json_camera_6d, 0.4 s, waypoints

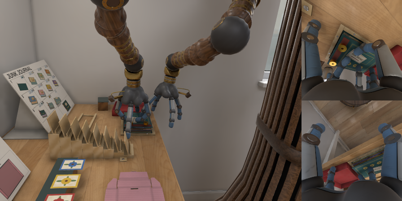R 56 79 1079, -20 95 24, -90 -9 -42, 195, tips 0 -110 179, 110 0 179, 0 110 179, -110 0 179. L -83 98 973, -5 91 42, -99 -9 8, 21, tips 0 22 160, 119 0 175, 0 -19 160, -119 0 175. Base. Camera 434, 6 -95 -30
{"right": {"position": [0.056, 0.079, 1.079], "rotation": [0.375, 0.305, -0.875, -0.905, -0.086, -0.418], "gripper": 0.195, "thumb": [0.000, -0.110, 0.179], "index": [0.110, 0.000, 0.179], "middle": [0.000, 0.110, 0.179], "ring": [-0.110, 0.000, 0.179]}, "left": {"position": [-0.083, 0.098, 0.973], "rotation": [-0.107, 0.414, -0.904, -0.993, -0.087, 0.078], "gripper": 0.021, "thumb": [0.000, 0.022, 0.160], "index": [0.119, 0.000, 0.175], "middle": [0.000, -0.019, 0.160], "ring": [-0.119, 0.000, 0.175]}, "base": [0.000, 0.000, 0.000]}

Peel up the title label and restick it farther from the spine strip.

{"right": {"position": [0.057, 0.084, 1.081], "rotation": [0.373, 0.302, -0.877, -0.912, -0.052, -0.406], "gripper": 0.185, "thumb": [0.000, -0.110, 0.179], "index": [0.110, 0.000, 0.179], "middle": [0.000, 0.098, 0.183], "ring": [-0.110, 0.000, 0.179]}, "left": {"position": [-0.083, 0.092, 0.971], "rotation": [-0.107, 0.411, -0.905, -0.993, -0.083, 0.079], "gripper": 0.021, "thumb": [0.000, 0.022, 0.162], "index": [0.146, 0.000, 0.157], "middle": [0.000, -0.020, 0.162], "ring": [-0.146, 0.000, 0.158]}, "base": [0.000, 0.000, 0.000]}
